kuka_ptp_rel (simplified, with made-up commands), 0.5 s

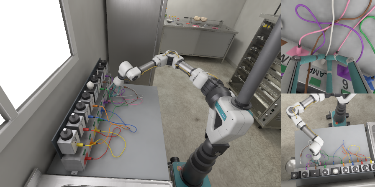R joints 109 58 -110 102 76 -64 -37, 726 -362 45, 41 -3 -91, 9 100 1, 5, tips 0 -18 199, 2 -4 198, 1 5 199. Torso joints 273. Base. Camera 533 520 781, -4 -79 -61, -100 -2 9

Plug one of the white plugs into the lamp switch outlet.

GRIP(18.1)
SET_thumb({thumb_x 0.0, thumb_y -18.7, thumb_z 2.7})
SET_index({index_x 20.1, index_y 11.9, index_z 7.8})
SET_middle({middle_x -21.7, middle_y 12.6, middle_z 6.8})
SET_base({forward 0.0, left 0.0, turn_left -0.05})
